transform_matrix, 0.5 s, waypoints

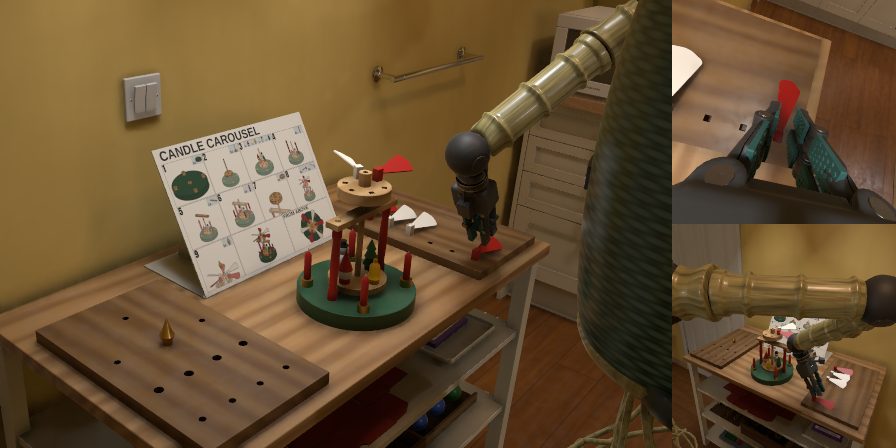R 433 -597 87, -12 -48 -87, -97 25 0, 20. Base. Camera 143 893 752, 36 -84 -41, -91 -41 6
matrix: -0.221 -0.967 -0.124 0.433 -0.838 0.253 -0.483 -0.597 0.498 -0.003 -0.867 0.087; gripper: 0.020
base: 0.000 0.000 0.000

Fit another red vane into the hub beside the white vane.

matrix: -0.220 -0.968 -0.123 0.432 -0.839 0.252 -0.482 -0.598 0.497 -0.003 -0.868 0.079; gripper: 0.028
